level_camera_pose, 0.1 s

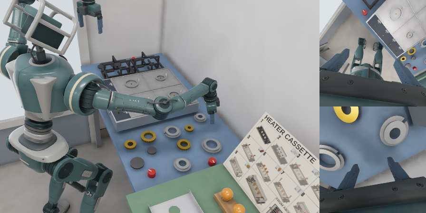R 328 991 1170, 20 98 -1, -1 1 100, 70. L -305 604 1351, 0 100 0, 85 0 -53, 110. Base. Camera 1066, 3 62 78, 100 -6 0
R582748542520598499499501600070 L424651588500600500585500447110 B500500500

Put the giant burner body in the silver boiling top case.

R582748533515599498512501599098
